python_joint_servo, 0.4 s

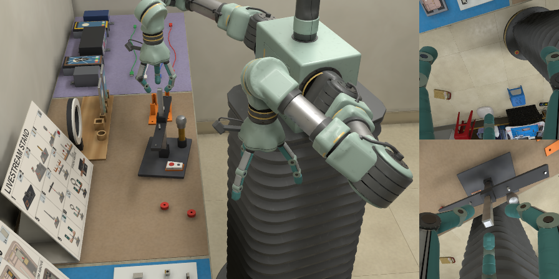R joints 105 61 -89 129 -114 118 15, 366 -272 1084, -1 2 -100, -97 -23 1, 49, tips 0 -31 146, 29 16 146, -28 16 147. L joints 120 72 -81 127 -120 149 -89, 303 349 1189, 0 0 -100, 0 -100 0, 142, tips 0 82 147, 71 -41 147, -71 -41 147. Torso joints 405. Base. Camera 715 1197 1959, -27 -76 -59, -94 34 -1
right.servo_j([1.837, 1.064, -1.557, 2.243, -1.992, 2.056, 0.267])
right.gripper.move(0.049)
right.move_thumb(0.000, -0.031, 0.146)
right.move_index(0.029, 0.016, 0.146)
right.move_middle(-0.028, 0.016, 0.147)
left.servo_j([2.095, 1.264, -1.420, 2.209, -2.086, 2.600, -1.561])
left.gripper.move(0.142)
left.move_thumb(0.000, 0.082, 0.147)
left.move_index(0.071, -0.041, 0.147)
left.move_middle(-0.071, -0.041, 0.147)
torso.move(0.405)
base.move(0.000, 0.000, 0.000)

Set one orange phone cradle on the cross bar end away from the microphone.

right.servo_j([1.922, 1.084, -1.646, 1.972, -2.048, 2.135, -0.032])
right.gripper.move(0.036)
right.move_thumb(0.000, -0.026, 0.146)
right.move_index(0.023, 0.013, 0.147)
right.move_middle(-0.023, 0.013, 0.147)
